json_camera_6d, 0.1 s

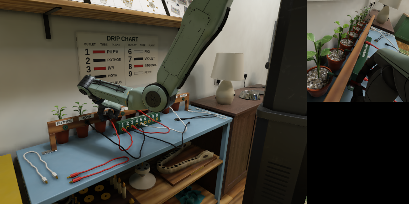R -241 97 1025, -19 86 48, 79 -15 60, 0, tips 21 42 129, 25 68 132, 8 54 76, -14 51 68. Base. Camera 1263, 1 -96 -28
{"arm": {"position": [-0.241, 0.097, 1.025], "rotation": [-0.584, -0.491, 0.647, 0.789, -0.153, 0.596], "gripper": 0.000, "thumb": [0.021, 0.042, 0.129], "index": [0.025, 0.068, 0.132], "middle": [0.008, 0.054, 0.076], "ring": [-0.014, 0.051, 0.068]}, "base": [0.000, 0.000, 0.000]}

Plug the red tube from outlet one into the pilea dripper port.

{"arm": {"position": [-0.243, 0.097, 1.026], "rotation": [-0.585, -0.492, 0.645, 0.787, -0.154, 0.597], "gripper": 0.001, "thumb": [0.022, 0.041, 0.128], "index": [0.025, 0.068, 0.131], "middle": [0.008, 0.053, 0.076], "ring": [-0.014, 0.051, 0.068]}, "base": [0.000, 0.000, 0.000]}
